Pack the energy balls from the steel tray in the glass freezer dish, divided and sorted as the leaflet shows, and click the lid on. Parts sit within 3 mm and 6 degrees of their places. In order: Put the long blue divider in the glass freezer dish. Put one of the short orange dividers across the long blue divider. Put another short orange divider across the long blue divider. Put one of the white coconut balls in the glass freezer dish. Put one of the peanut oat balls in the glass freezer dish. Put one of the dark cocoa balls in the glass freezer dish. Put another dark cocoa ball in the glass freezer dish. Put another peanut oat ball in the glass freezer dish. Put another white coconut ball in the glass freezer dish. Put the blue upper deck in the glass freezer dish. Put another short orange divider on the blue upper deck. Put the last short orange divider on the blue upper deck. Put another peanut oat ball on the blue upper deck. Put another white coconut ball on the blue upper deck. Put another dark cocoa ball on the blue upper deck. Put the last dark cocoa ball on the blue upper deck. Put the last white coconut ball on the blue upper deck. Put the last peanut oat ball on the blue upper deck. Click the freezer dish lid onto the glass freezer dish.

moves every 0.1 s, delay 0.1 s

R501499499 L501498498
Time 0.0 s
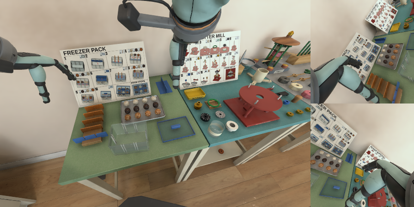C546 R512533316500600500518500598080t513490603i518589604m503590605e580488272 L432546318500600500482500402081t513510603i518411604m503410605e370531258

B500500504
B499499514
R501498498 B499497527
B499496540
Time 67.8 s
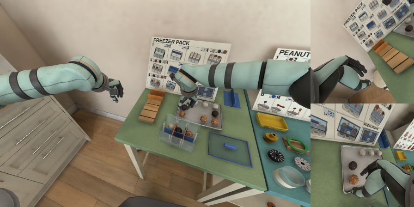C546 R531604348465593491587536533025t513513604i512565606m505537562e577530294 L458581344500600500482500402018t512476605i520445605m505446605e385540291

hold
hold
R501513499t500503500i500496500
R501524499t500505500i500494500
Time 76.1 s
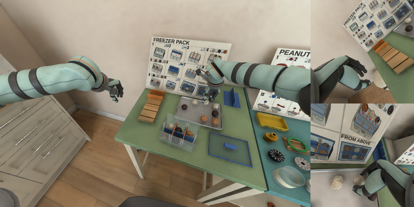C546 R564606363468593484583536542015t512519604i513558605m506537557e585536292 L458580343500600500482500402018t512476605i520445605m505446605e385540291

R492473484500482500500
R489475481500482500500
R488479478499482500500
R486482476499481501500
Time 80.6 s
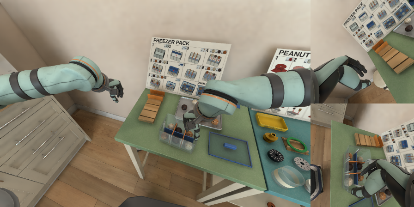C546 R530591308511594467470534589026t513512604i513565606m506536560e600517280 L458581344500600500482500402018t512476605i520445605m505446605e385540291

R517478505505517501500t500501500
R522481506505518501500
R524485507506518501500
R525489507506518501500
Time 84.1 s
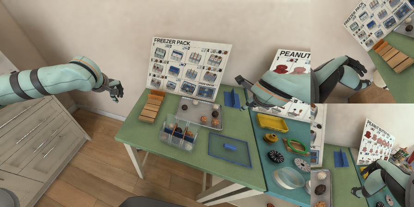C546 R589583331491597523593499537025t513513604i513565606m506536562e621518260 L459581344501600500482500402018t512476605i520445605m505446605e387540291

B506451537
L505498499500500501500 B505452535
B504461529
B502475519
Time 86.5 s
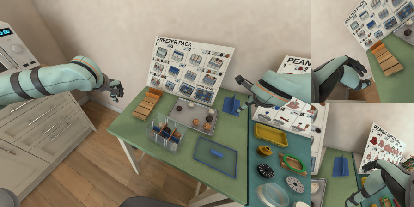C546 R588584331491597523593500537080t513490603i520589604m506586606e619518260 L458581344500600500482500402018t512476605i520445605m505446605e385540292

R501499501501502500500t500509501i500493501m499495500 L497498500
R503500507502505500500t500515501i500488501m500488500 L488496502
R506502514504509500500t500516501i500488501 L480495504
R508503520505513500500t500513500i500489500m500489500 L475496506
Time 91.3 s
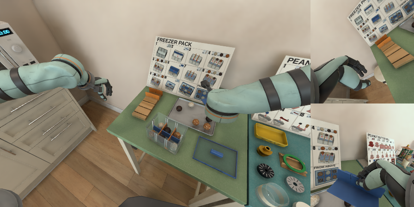C546 R563582335499583555597488520000t513534604i520543606m505543605e594508280 L445581347500600500481500402018t512476605i520445605m505446605e378536282

R451491481499481496500e473489507
R451494482499481497500e473492507
R451496483500481498500e465487505
R450498483500481498500e462489505
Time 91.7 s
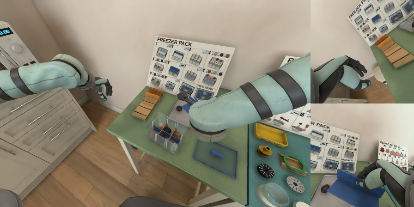C546 R539579326487584553585483549000t513534604i520543606m505543605e582501282 L445581347500600500481500402018t512476605i520445605m505446605e379536282

R450500484500482497500
R452505486499482497500e462499505
R456510488499482497500e464501504
R468512491500486498500e473506505
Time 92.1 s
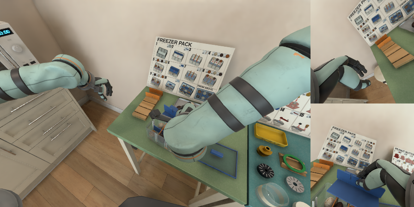C546 R517581320477585547568479571000t513534604i520543606m505543605e564498284 L445581348500600500481500402018t512476605i520445605m505446605e379536282

R482514494500490499500
R493509496500494500500
R499503498
hold
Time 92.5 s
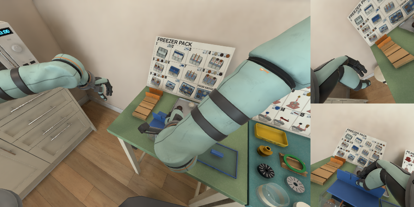C546 R509586318473586544558478578000t513534604i520543606m505543605e556500286 L445581347500600500481500402018t512476605i520445605m505446605e379536282

hold
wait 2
R501498499
R502498499
hold
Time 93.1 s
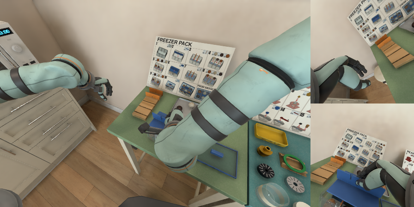C546 R509586318473586544558478579000t513534604i520543606m505543605e556501286 L445581347500600500481500402018t512476605i520445605m505446605e379536282

hold
R502505498501499500500e493500500
R502510498502498499500e483501499
R502509498502499499500e487503501
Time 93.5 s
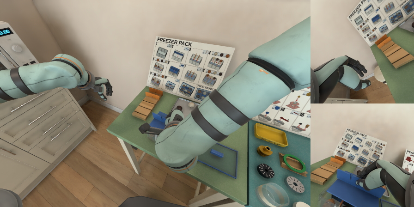C546 R509587318473585544558478579000t513534604i520543606m505543605e555500286 L445581347500600500481500402018t512476605i520445605m505446605e379536282

R501506498e493505502
R500503498
R498500498
R497499498
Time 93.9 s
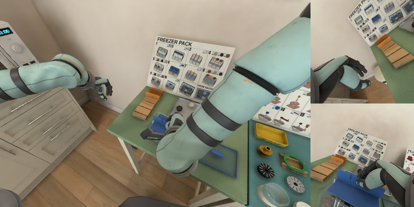C546 R510591318473585545556476579000t513534604i520543606m505543605e550501286 L445581347500600500481500402018t512476605i520445605m505446605e379536282

R497499498t505534479i494480489m498482488
R499500499499500504500
R502501500497500507500
R504503501496500508500
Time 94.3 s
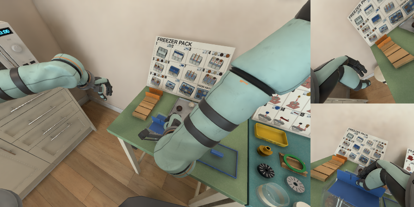C546 R508591318471585545557477579000t513534604i520543606m506543605e550502287 L445581347500600500481500402018t512476605i520445605m505446605e379536282

R503503501496500508500
R503503500497500505500
R503503499
hold
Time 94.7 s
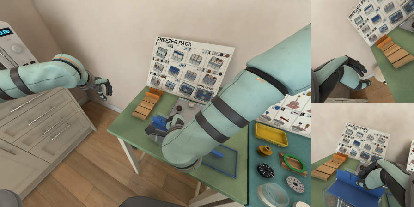C546 R509593318463584541559487580000t513534604i520543605m506543605e558505288 L445581347500600500481500402018t512476605i520445605m505446605e378536282

hold
hold
hold
R501504499e492500500
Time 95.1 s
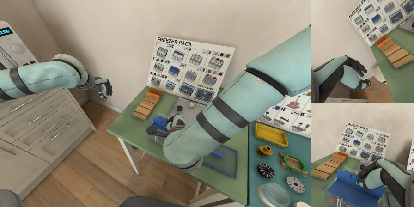C546 R510594318463584540559488580000t513534604i520543605m506543605e558505289 L445581347500600500481500402018t512476605i520445605m505446605e379536282

R501509499e486500500
R500510499e484501500
R501510499e483501499
R501508499e486500499
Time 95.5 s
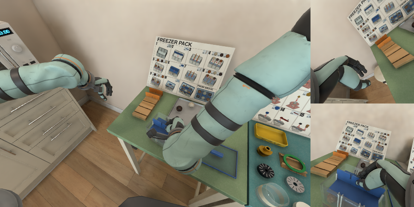C546 R510597318463584540559488580000t513534604i520543606m506543605e553505289 L445581347500600500481500402018t512476605i520445605m505446605e379536282

R501505499e492501500
Re496501500
hold
hold
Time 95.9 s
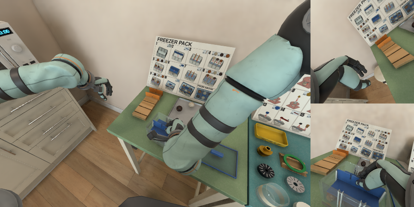C546 R510600318463584540559488580000t513534604i520543606m506543605e549505288 L445581347500600500481500402018t512476605i520445605m505446605e379536282

Rt502519492i497490496m498490495
Rt501500500i500499500m500499500
Rt500499500i500501500m500501500
Rt500499500i500502500m503502500
Rt500499499i500503500m501502499
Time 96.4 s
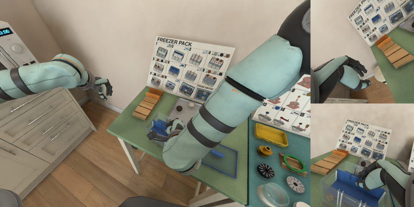C546 R510600318463584540559488580000t513532605i521544606m504544606e549505288 L445581347500600500481500402018t512476605i520445605m505446605e379536282

Rt500498499m501503499
Rt500492499i500509499m501509499
Rt500492500
Rt500495501
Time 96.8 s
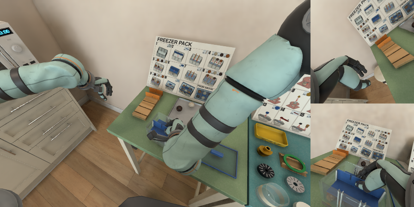C546 R510600318463584540559488580003t513530604i521547606m505547605e549505288 L445581347500600500481500402018t512476605i520445605m505446605e379536282

Rm500503501
hold
Ri499500500
R501498498
R501497498
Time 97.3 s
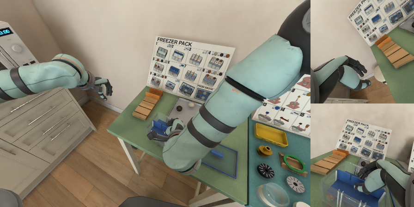C546 R510600318463584540559488580018t513524605i520555605m506555605e549505288 L445581347500600500481500402018t512476605i520445605m505446605e379536282

R500490499
R500479499
R504471499500498499500
R510467500498496496500
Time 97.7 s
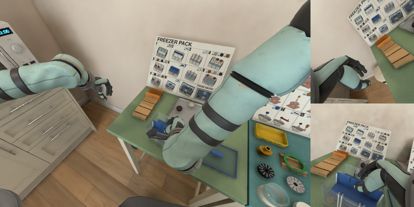C546 R510596318463584540559488580018t513524605i520554605m506555606e550502286 L445581347500600500481500402018t512476605i520445605m505446605e379536282

R520467501495495494500 L506499503
R533470502494494492500 L516500510500502500500
R543476503494493491500 L526503518500504500500
R547483503493492491500 L533505525500505500500
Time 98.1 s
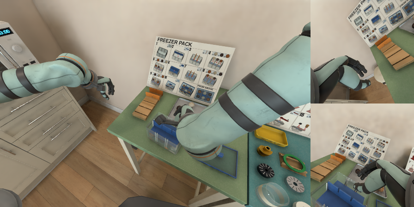C546 R518583319468589533552488585017t513524605i520554605m506555606e565489278 L448581350500600500480500402018t512476605i520445605m505446605e381539286

R548488503493492491500 L536506528501506500500
R548490503494493491500e550502476 L537507528501506500500
R548493502494493491500e555512478 L537508528501506500500
R549496502494493491500e552517478 L538510528501506500500
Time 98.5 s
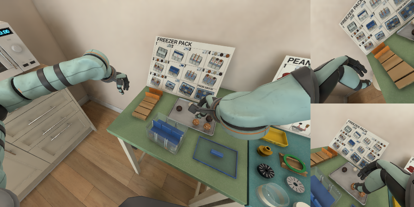C546 R536578320476595521541490591017t513524605i520554605m506555606e586485265 L461584360500600499473499404018t512476605i520445605m505446605e393547300

R549498502494493491500e546520477 L538513527501506500500
R549501502494493491500e540522478 L536516527501506500500
R547503503494493491500e535524480 L532519525502506500500
R544504503494493491500e529524483 L528523521502506499500
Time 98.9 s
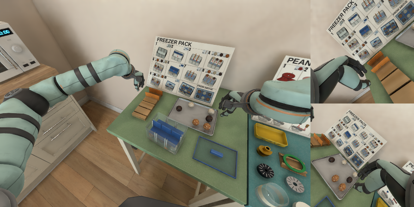C546 R561577321488599509528495596017t513524605i520554605m506555606e607494255 L479591375500600498463498407018t512476605i520445605m505446605e409554310

R536506501495494492500e521523489 L519525515501505499500
R524507500496496494500e514517495 L509521507501503500500
R513505500498497496500e507511500 L502513501
L499505499
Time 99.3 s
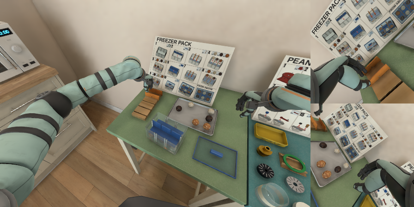C546 R577580322498600501519500598017t513524605i520554605m506555606e617503248 L487602382499600499456499410018t512476605i520445605m505446605e420560313

hold
hold
hold
hold
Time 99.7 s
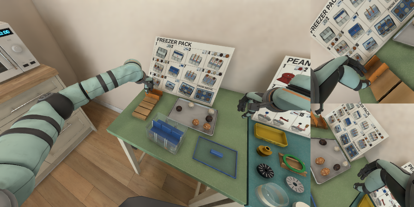C546 R578581323500600500518500598017t513524605i520554605m506555606e618504248 L488603382500600500456500410018t512476605i520445605m505446605e420562313

hold
R499498499 L499498499
R498498499
L499498500
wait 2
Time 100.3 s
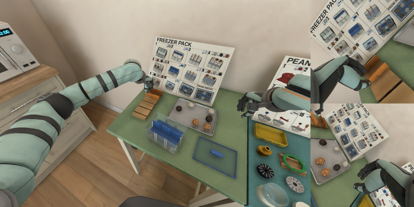C546 R578581323500600500518500598017t513524605i520554605m506555606e618504249 L487603382500600500456500410018t512476605i520445605m505446605e420562313

L499507498t501496500i500502500m500502500
L499514499t501494500i500504500m500504500
L500513499i500504500m500504500
L500508499t500495500i500505500m500504500
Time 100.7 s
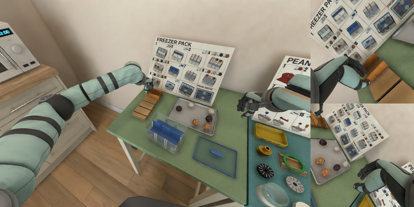C546 R578581323500600500518500598017t513524605i520554605m506555606e618504249 L487607382500600500456500410014t513473605i520447605m505447605e420563313

L500503499t500495500i500505500m500504500
Lt500495500i500505500m500504500
Lt500495500i500505500m500505500
Lt500495500i500505500m500505500
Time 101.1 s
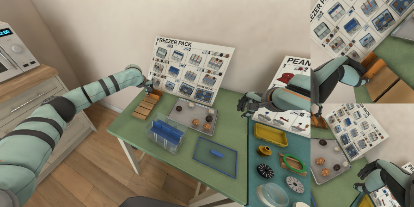C546 R578581323500600500518500598017t513524605i520554605m506555606e618504249 L487609382500600500456500410004t513468605i520452605m505452605e421565313

Lt500498500i500501500m501500500
L499497499t501484493i498507497m500506496
L499492499t504470483i496513493m499512492
L499485498501501499500t506463475i495518490m498517489
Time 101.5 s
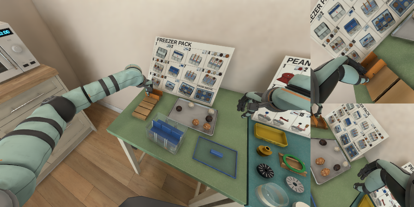C546 R578581323500600500518500598017t513524605i520554605m506555606e618504249 L487609382500600500456500410000t513467606i520454606m506454606e421564313

L500481497501505499500t506465477i496518490
L501480496501510500500i497520490m497518490
L502477492502514500500t505466478i495519490m498518489
L504473488502517499500
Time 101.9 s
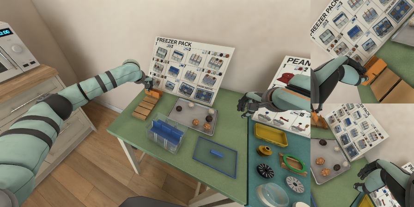C546 R578581323500600500518500598017t513524605i520554605m506555606e618504249 L487602382500600501450501414000t513463604i520454605m505454605e419562313

L506474484502518499500
L508477480502519499500
L509479477502519499500
L509482475502518499500
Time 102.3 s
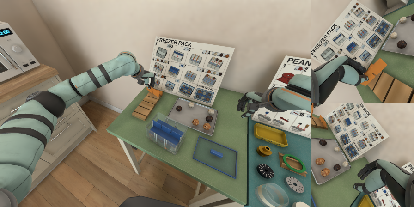C546 R578581323500600500518500598017t513524605i520554605m506555606e618504249 L490592375502600505428505430000t513464604i521455605m505455605e415558312

L510485473502518499500
L511488472502519499500
L511490472502519499500
L511491472502519499500
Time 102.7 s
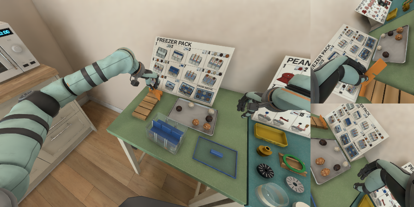C546 R578581323500600500518500598017t513524605i520554605m506555606e618504249 L494586366504600507414508450000t513464604i521455605m505455605e412557311

L511492471501519499500
L512494471501519499500
L512495471502519499500
L512496470502519499500
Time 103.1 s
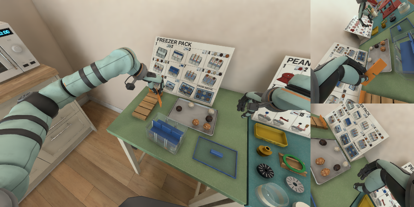C546 R578581323500600500518500598017t513524605i520554605m506555606e618504249 L500583353508599509403510480000t513464604i521455605m505455605e412558311

L512497470502519499500
L511497471502518499500
L511498471502518499500
L512499471502519500500
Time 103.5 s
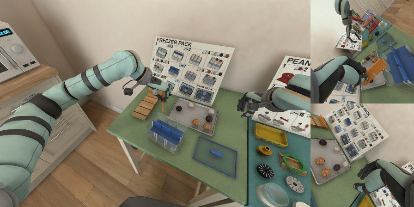C546 R578581323500600500518500598017t513524605i520554605m506555606e618504249 L506582340512599510401512508000t513464604i521455605m505455605e413560311

L511500471502519500500
L511501471502518499500
L511503472501518499500
L510504474501517499500
